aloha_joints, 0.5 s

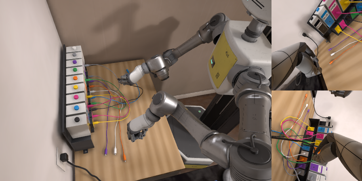R joints 35 12 -50 115 -11 -79 -18, 636 16 181, 77 -33 -55, 41 91 3, 0, tips 17 39 135, 17 62 136, 7 49 68, -11 46 60. L joints 90 86 -110 139 42 -77 96, 538 370 196, -7 25 -97, -96 -27 0, 12, tips 15 -31 134, 16 -70 136, 6 -47 80, -11 -43 71. Torso joints 644. Base. Camera 568 691 966, -2 -61 -79, -100 -3 4
[1.578, 1.495, -1.914, 2.432, 0.726, -1.340, 1.668, 0.11, 0.015, -0.031, 0.134, 0.016, -0.070, 0.136, 0.006, -0.047, 0.080, -0.011, -0.043, 0.071, 0.616, 0.211, -0.871, 2.007, -0.194, -1.371, -0.319, 0.00, 0.017, 0.039, 0.135, 0.017, 0.062, 0.136, 0.007, 0.049, 0.068, -0.011, 0.046, 0.060, 0.644, 0.000, 0.000, 0.000]

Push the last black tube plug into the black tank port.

[1.577, 1.495, -1.914, 2.432, 0.725, -1.340, 1.669, 0.11, 0.016, -0.031, 0.134, 0.016, -0.069, 0.136, 0.006, -0.047, 0.080, -0.011, -0.043, 0.071, 0.796, 0.212, -1.015, 1.888, 0.038, -1.112, -0.302, 0.00, 0.021, 0.069, 0.122, 0.023, 0.032, 0.122, 0.007, 0.049, 0.068, -0.011, 0.046, 0.060, 0.645, 0.000, 0.000, 0.000]
